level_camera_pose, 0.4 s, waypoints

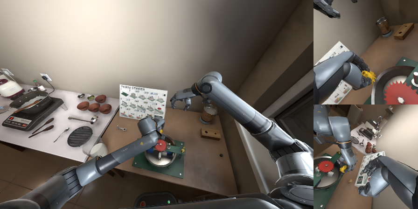R 132 447 410, -1 100 1, -94 -1 35, 44, tips 17 17 124, 26 77 125, 6 77 124, -13 40 67. L 21 615 366, 4 100 5, -47 6 -88, 15, tips 17 -29 124, 25 -61 125, 6 -60 124, -14 -43 56. Base. Head -4 46. Camera 799, 0 72 69, 100 0 0
R533612353499600501406499535044t500500500i500500500m500500500r500500500 L505654341504600505453506412015t500500500i500500500m500500500r500500500 B500500500 E500500

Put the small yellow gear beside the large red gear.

R533612352499600501406499535044 L519639318504600504449506414000t502482495i499510497m500507497
